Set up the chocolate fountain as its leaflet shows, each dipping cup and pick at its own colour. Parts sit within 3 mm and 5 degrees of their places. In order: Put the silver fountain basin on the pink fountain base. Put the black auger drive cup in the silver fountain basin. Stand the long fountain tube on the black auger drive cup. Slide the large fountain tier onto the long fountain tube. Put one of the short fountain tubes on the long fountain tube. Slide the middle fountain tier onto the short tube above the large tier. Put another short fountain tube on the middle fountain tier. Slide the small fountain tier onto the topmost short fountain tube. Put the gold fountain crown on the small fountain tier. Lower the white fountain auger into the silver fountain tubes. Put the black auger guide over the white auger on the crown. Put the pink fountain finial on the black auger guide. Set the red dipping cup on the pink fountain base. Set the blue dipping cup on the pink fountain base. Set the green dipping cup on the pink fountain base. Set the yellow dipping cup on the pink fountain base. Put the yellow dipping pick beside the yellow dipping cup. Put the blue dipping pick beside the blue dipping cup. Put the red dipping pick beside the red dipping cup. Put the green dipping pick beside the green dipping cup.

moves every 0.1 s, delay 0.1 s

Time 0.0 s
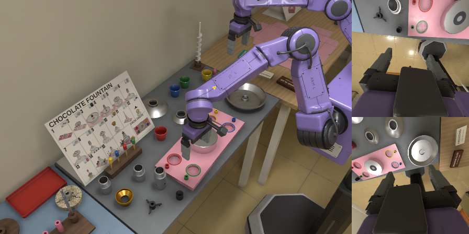C545 R567696553500600500568500573094e650639537 L519718431500600500568500573094e591628457

hold
L501501501500500499500
L504505503500500497500e496499496
L508511508500501492500e491498489
L513518514500502486500e485497480
L518522521499503481500e478497471
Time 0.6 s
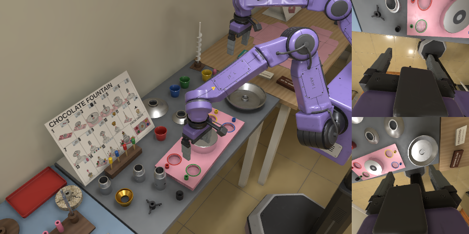C545 R567696553500600500568500573094e650639537 L520720432503600500568498573094e590628455

L521522527498504479500e473498463
L520518533496506479500e470499455
L515511537495508482500e467503449
L506501540495510488500e467508444
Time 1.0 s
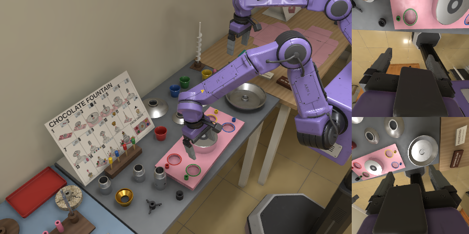C545 R567696553500600500568500573094e650639537 L526727440526597497569484570094e582627445

L495490541496509496500e468512441
L483479541497507505500e471516440
L473468539500503513500e474520441
L465459534503498518500e478523445
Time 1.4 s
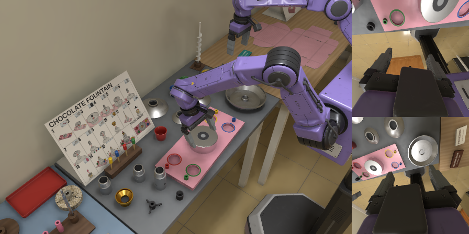C545 R567696553500600500568500573094e650639537 L526725453534593488575481564094e571630426

L462454527505493521500e482524451
L462453519507490520500e486523458
L466457512507489518500e489521466
L473465507507490514500e493517475
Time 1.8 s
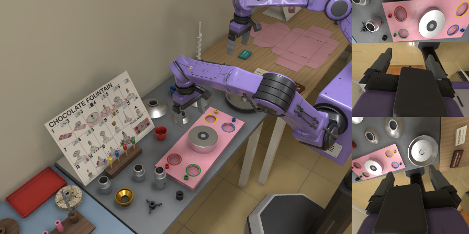C545 R567696553500600500568500573094e650639537 L514711463513599493574495567094e565638409

L483477503505493509500e496512484
Le498506492
L497496500501499502500
hold
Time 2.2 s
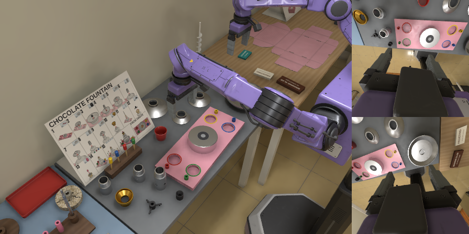C545 R567696553500600500568500573094e650639537 L507702465501600500568499573094e563642402

hold
hold
R505509501500499500468
R509519503
R515535506500498500500
